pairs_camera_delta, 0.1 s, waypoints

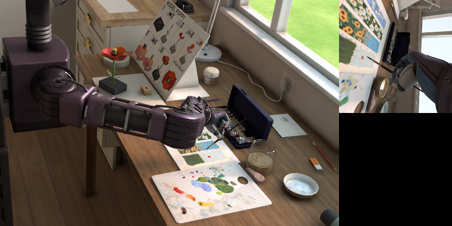R 174 75 1653, 58 74 33, 19 -52 84, 0, tips 15 31 91, 16 45 91, 6 37 58, -8 35 51, -18 34 46. Base. Camera 992, 10 -85 -51

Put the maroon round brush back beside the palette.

position x=-13 y=+21 z=-10 rotation rx=+4.1 ry=-2.7 rz=+13.4 grip=+1 thumb thumb_x=-1 thumb_y=+2 thumb_z=-2 index index_x=+1 index_y=-3 index_z=-2 middle middle_x=+0 middle_y=+0 middle_z=+1 ring ring_x=+0 ring_y=+0 ring_z=+0 little little_x=+0 little_y=+0 little_z=+0 | base forward=+0 left=+0 turn_left=+0.0
